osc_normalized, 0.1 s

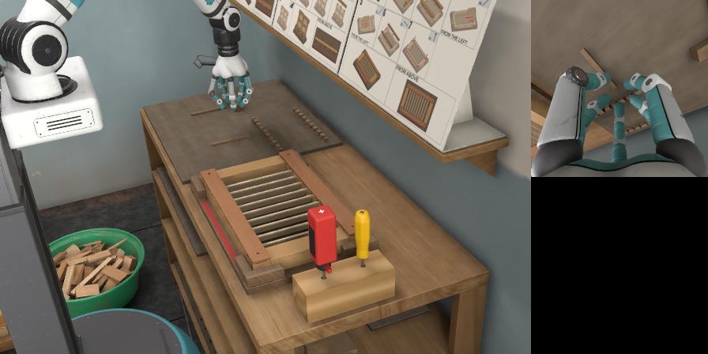R 562 246 119, -1 -1 -100, 100 0 -1, 40, tips 0 -35 147, 23 -7 147, 15 20 147, -14 19 147, -23 -7 147. Base. Camera 105 -1463 882, 26 83 -50, 94 -34 -8

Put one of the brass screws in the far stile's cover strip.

[0.051, 0.161, 0.008, 0.000, 0.000, 0.000, 0.66, 0.000, 0.018, 0.001, -0.017, 0.004, -0.001, 0.000, 0.000, 0.000, 0.006, -0.009, 0.000, 0.015, 0.007, -0.003, 0.000, 0.000, 0.000]
